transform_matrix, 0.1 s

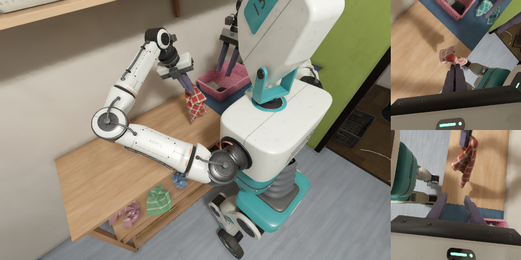R 381 -139 331, 3 42 -91, 100 -7 0, 50. L 398 49 321, -3 -37 -93, -69 -66 29, 2. Base. Camera -118 419 773, 54 -38 -75, -66 -75 -9
right matrix: 0.062 0.998 0.027 0.381 0.904 -0.067 0.422 -0.139 0.423 -0.001 -0.906 0.331; gripper: 0.050
left matrix: 0.722 -0.691 -0.028 0.398 -0.649 -0.663 -0.374 0.049 0.240 0.288 -0.927 0.321; gripper: 0.002
base: 0.000 0.000 0.000

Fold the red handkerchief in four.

left matrix: 0.804 -0.593 -0.039 0.397 -0.558 -0.729 -0.396 0.049 0.206 0.340 -0.918 0.324; gripper: 0.000
